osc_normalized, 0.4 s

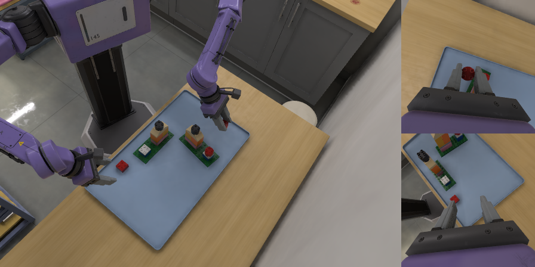R 561 -256 174, 13 53 -84, 97 -25 0, 56. L 615 157 153, 48 23 -85, 42 -91 0, 30. Base. Camera 942 -298 1030, -34 36 -87, 59 80 10

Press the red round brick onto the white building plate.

[0.064, -0.190, -0.081, 0.000, 0.000, 0.000, -0.18, -0.234, -0.517, 0.110, -0.010, -0.004, -0.090, 0.99, 0.000, 0.000, 0.000]
